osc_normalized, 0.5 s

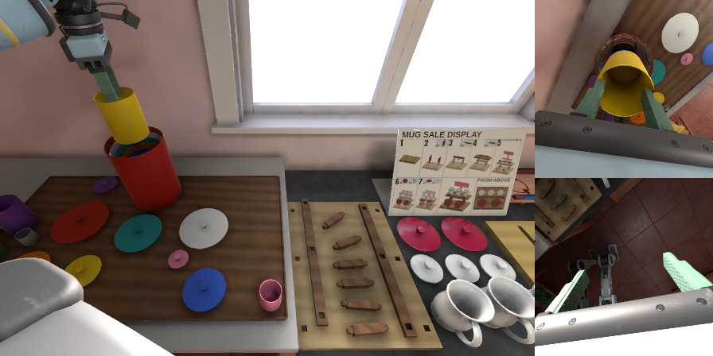R 328 -302 317, 0 0 -100, 1 -100 0, 110. L 537 545 321, 1 0 -100, -70 -71 -1, 54. Base. Head 24 43. Camera 207 34 554, 66 29 -69, 41 -91 0

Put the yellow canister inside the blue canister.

[0.000, 0.000, 0.000, 0.000, 0.000, 0.000, -1.00, -0.004, 0.012, -0.139, 0.000, 0.000, 0.000, -0.03, 0.000, 0.000, 0.000, 0.000, 0.000]
